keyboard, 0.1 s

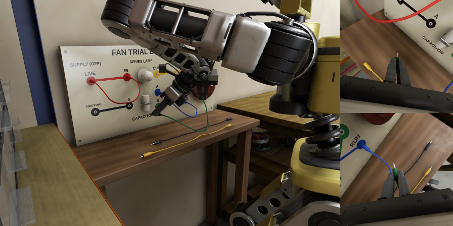R 135 192 905, 3 91 42, 100 0 -7, 11. L -52 201 720, -66 71 23, 33 0 94, 5. Base. Camera 329, -1 28 96, 100 3 0

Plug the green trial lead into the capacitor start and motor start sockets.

R> a1 r4 w9 q4 x11 L> d4 f3 w17 e3 x5
